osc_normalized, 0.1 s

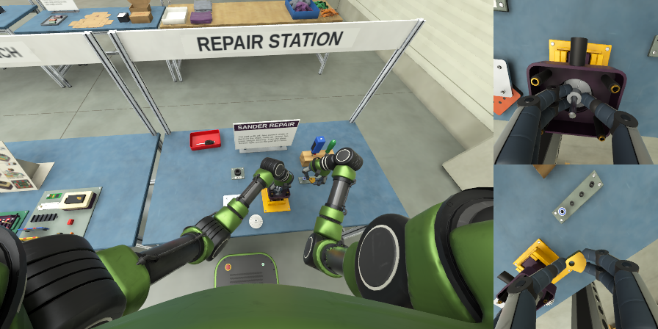R 471 -354 174, -1 -2 -100, -56 -83 2, 21, tips 0 -21 145, 12 18 146, -12 17 146. L 456 -193 113, 0 5 -100, 2 -100 -5, 12, tips 0 15 145, 12 -13 147, -12 -14 146. Base. Head -4 58. Camera 103 -7 944, 53 -4 -85, -7 -100 0

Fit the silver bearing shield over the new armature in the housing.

[0.000, 0.000, 0.000, 0.000, 0.000, 0.000, 0.90, 0.000, 0.000, 0.000, 0.000, 0.000, 0.000, 0.000, 0.000, 0.000, 0.000, 0.000, 0.000, 0.000, 0.000, 0.000, 0.77, 0.000, 0.013, 0.000, 0.000, -0.015, 0.001, 0.000, -0.009, -0.004, 0.000, 0.000, 0.000, 0.000, 0.000]
